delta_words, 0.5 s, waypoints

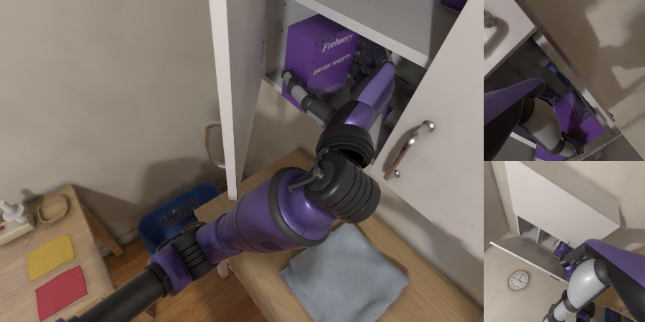R 146 306 -137, -78 -11 62, 62 6 78, 168, tips 26 -19 216, 37 182 218, 7 183 219, -22 184 213, -49 181 180. L 174 385 567, -37 -4 93, -93 0 -37, 139, tips 30 -6 219, 37 -175 220, 7 -168 219, -22 -169 213, -48 -170 185. Camera 1919, -1 79 62, 100 1 0

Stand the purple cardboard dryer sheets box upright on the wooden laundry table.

R right 0 tipaway 0t500500500 L left 55 down 12 near 112 tipnear 1 cw 2 close 15t497472500i499511504m500510500r500502500
